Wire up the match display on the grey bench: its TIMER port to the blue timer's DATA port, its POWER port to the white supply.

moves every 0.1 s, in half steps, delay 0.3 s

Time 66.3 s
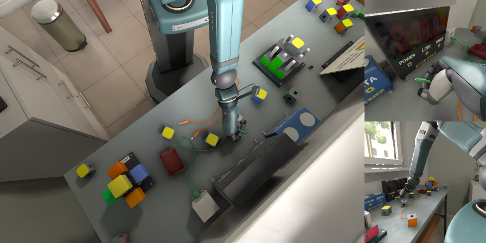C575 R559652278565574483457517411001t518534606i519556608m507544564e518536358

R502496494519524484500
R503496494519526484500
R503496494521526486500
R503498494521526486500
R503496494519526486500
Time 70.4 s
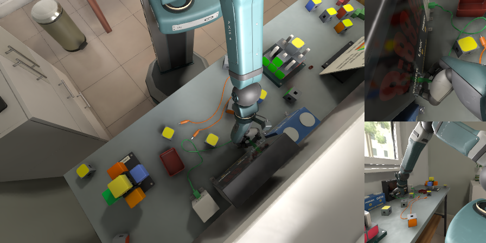C575 R568650267575558470434565461000t515536605i519556607m507545562e522541355

R498500500500500500500
R498500502
hold
hold
Rt505516491i503486492
Rt505512494i502490495
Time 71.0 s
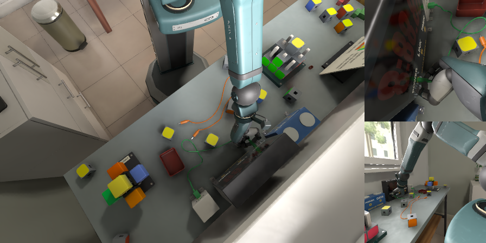C575 R568650267575558470434565461000t516536605i519555607m507545562e522540355

Rt505509496i502492496m500500499
Rt505511495i502491495
Rt503509496i501492496m500499500
Rt501503499i500497499m500500501
Rt499499500i499501500
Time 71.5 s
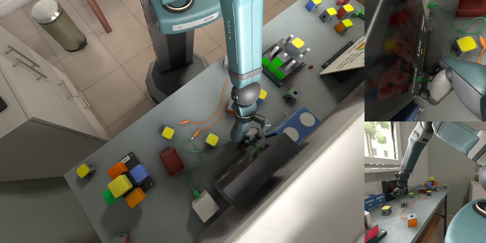C575 R567650267575558470434565461000t517535605i519556608m507545562e522540355

Rt499497500i499503500
R500500500t500495500i499504499
R498498500t500491501i498511499m500499505
R496494500m500498507
R486488505500502500500t500497500i499506500m500498507
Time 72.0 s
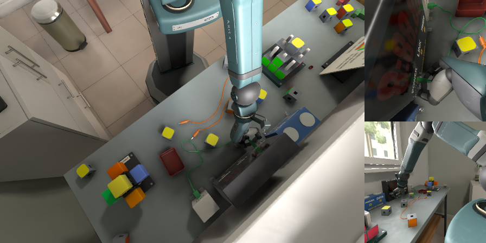C575 R567650267575558470434565461004t517533606i519558608m507545563e522540355

R477480510500504500500i500501500m500500506
R465468519500504500500m500500505
R460464525500506500500
R473476518
hold
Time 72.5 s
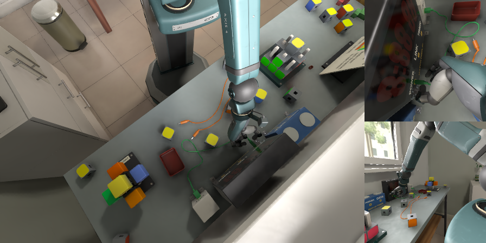C575 R563646269575558468434565462015t517526606i517567607m507543571e520538357

hold
R500500500
hold
R494494500498494504500
R484482503493480513500
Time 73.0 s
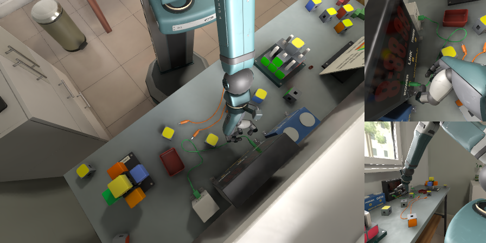C575 R559642272574558467433565464014t517526606i517567607m507543574e516533362

R474476506489472517500
R472476506488470519500
R474478506490470521500
R472480506490472521500
R470484506490472521500
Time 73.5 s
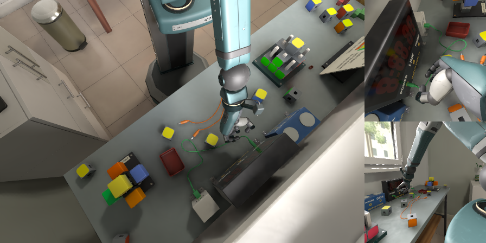C575 R555638273573564474434556450014t517526606i517567607m507543574e514531364

R472486506490472521500
R470488506490472521500
R469490509488472521500
R471492510490472521500
R471494508490472523500
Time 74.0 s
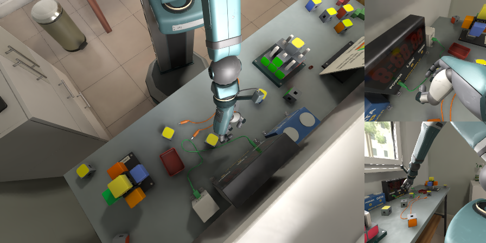C575 R547634275564576487442537428014t517526606i517567607m507543574e510527368

R469496509490472523500
R469496509492472523500
R469496509492474523500
R467500511490474523500
R467502511490472525500
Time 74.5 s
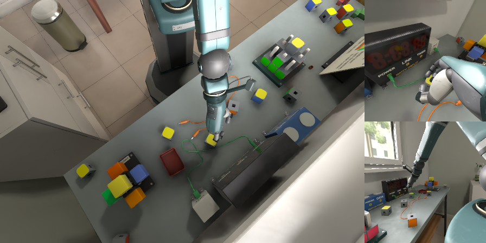C575 R538633278549587494458518411014t517526606i517567607m507543574e507525372

R469500511492472525500
R469500511492474525500
R469502511492474525500
R469504511492474525500
R469504511492474525500
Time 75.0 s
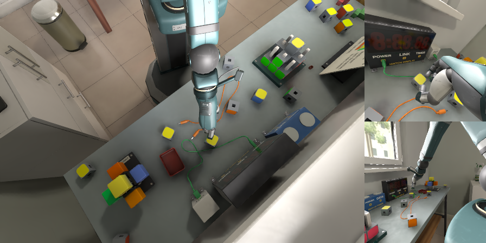C575 R529633281529596496480502402014t517526606i517567607m507543574e504523375

R471504512492474525500
R473506510494474525500
R473508510494474527500
R473510510494474527500
R473512512494474525500
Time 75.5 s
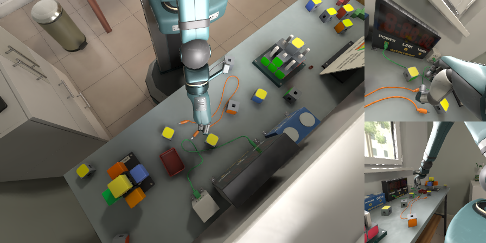C575 R520634284507600493506493400014t517526606i517567607m507543574e502521377

R475514512492476525500
R475516510492474527500
R477516512494474527500
R479520512494476527500
R481522512494476527500
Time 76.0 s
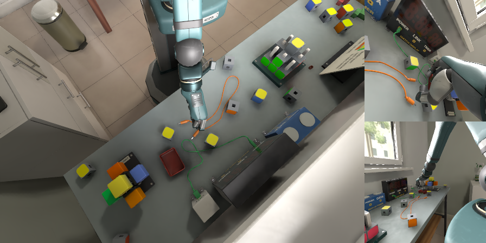C575 R512637287485598485532491406014t517526606i517567607m507543574e501521378

R483524509494476527500
R483526509494476527500
R487522509496482520500
R494510504499492510500
R498502500500498502500
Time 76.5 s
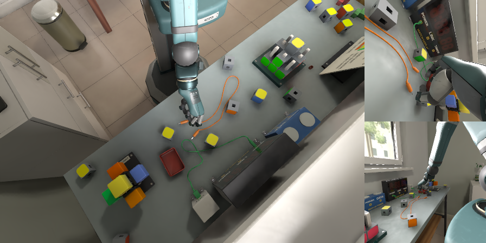C575 R506643289466590474556497417014t517526606i517567607m507543574e500522376

hold
hold
R498518498
R496538496
R494548495500502500500
R494546495t501505500i501495500
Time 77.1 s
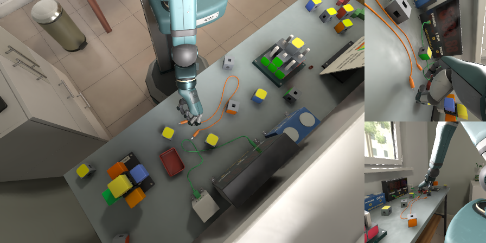C575 R504645290462587470561500421014t517526606i517567607m507543574e500523374

R496538496
R496526496i500495500
R498512498i500495500
Rt500501500
Rt500502501i500496501
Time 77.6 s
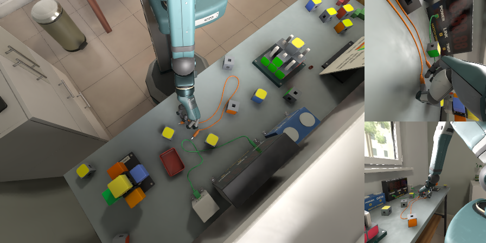C575 R503656289461587471560500420009t518529606i518564607m507543574e500529363

Rt500503501i500496501
Rt500504501i500496501
Rt500501500i500500501
Rt500501499i500499499
R498506500t501503498i501497498m500500497
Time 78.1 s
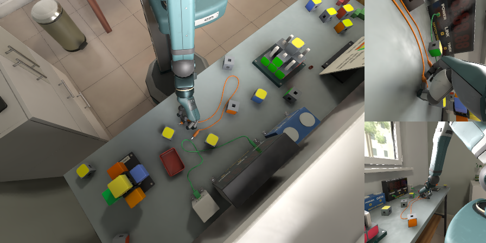C575 R502657288461587470560500420003t517533606i518558608m507543574e500530362

Rt501504497i501495497
Ri501496498m500500497
Rt501505498i500495499m500500497
R500500502t502506497i501494498m500500497
R502482506t502509496i502491496m500500497
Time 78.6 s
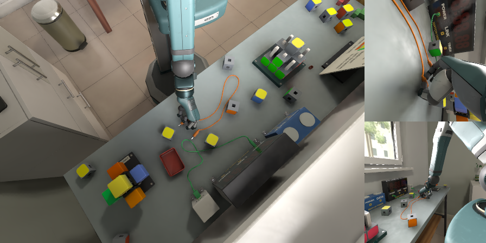C575 R502658288461587471560500420001t517534606i519557607m507543572e500530362

R507462511502496504500t502510495i502491495m500500497
R522446524505486508500t501507497i501493497m500500497
R537444537507476513500t500504499i500496499m500500497
R544452547507472515500t500504498i500495498m500500497
R546460550507470515500t501506497i501494497m500501498
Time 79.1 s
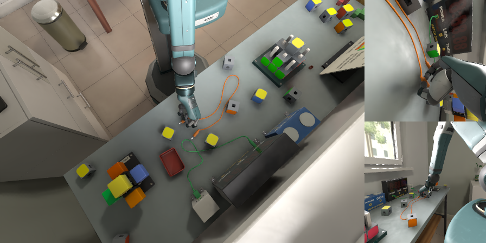C575 R503653290461587471561501421000t518535606i519556607m507543567e500527366

R546464548507468515500t501507496i501493496
R548468546507468515500t501508496i502492496m500501499
R550470542507468515500t501509495i502491495
R551472540507468515500t501510495i502490494
R551472536507468513500
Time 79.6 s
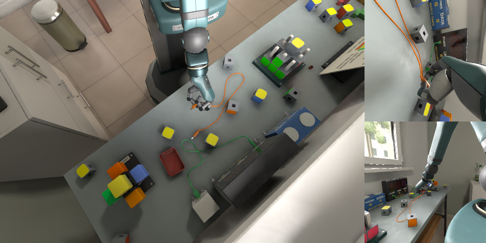C575 R514641301457583465578515440001t518535606i519556608m507544563e502519385

R553472534507468513500t501511495
R555472530507468513500
R556472525507466513500
R558472523505466514500
R560472521505468512500
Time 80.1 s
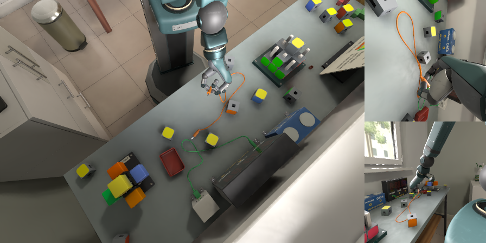C575 R527632312458579456590530468001t518535606i519556608m507545563e502516397

R560474521507468511500t501509495i502491495
R562476517507468513500t501510495i502490495
R563480511505466514500t501509496i502491495
R563486507503466514500t501510495i501490494
R564494501503468512500t501511495
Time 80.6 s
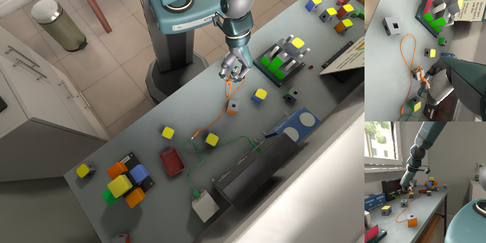C575 R543625317463577448590543499001t518535606i519556608m507545563e502515402

R566504495503468514500
R567516484503466514500
R566526472501468514500
R563542461499468512500
R562554453499470512500
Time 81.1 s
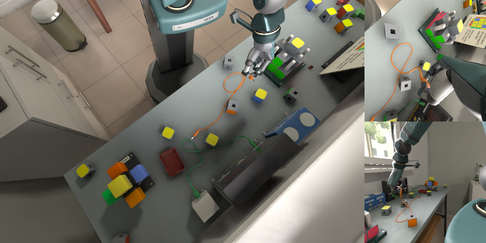C575 R560622318471574440579554528000t518535606i519556608m507545563e509517396

R560562445499472510500
R556564445499474508500
R548562450499478508500
R542556454498484506500
R531544465498490502500
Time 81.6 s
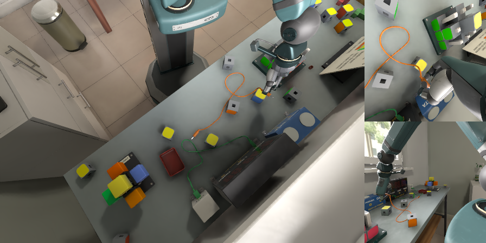C575 R577634306480572433561562549000t518535606i519556608m507545563e525526379

R520534476498494500500
R511516489
R504504498t501507497i502492496
Rt501504498i501495497
hold
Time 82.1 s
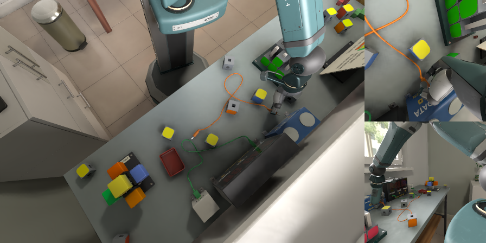C575 R588648295486571431550566557000t518535606i519556608m507545563e537539366

hold
hold
R493500489506510502500
R486500477512518505500
R484502473515522507500
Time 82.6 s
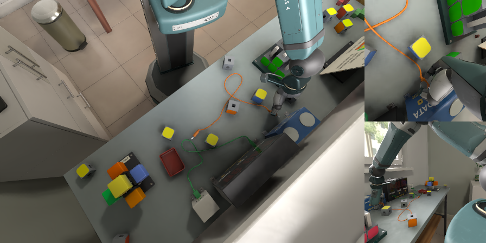C575 R588648294486570430550566556001t518534606i519556608m507545563e537539366

R486502473512522505500
R490502475510516505500
R494500478506512503500
R499500484504508502500
R503500490
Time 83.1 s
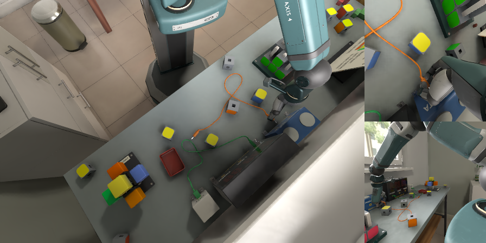C575 R585649289473576440556563554001t518534606i519556608m507545563e538544361

R505500494
R504500496
R504498496
R504500496
hold
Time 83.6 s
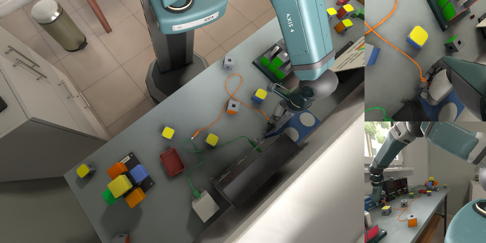C575 R584649286468577445558562553001t518534606i519556608m507545563e539548358

hold
R500498498
hold
R500500500
hold
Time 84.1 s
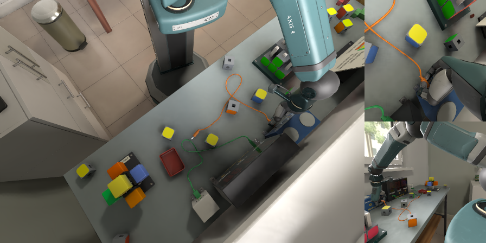C575 R585649285468577445558562553001t518534606i519556608m507545563e539549357

R502500498
hold
R502500496
R502498496t500506498i501493496
Rt500507497
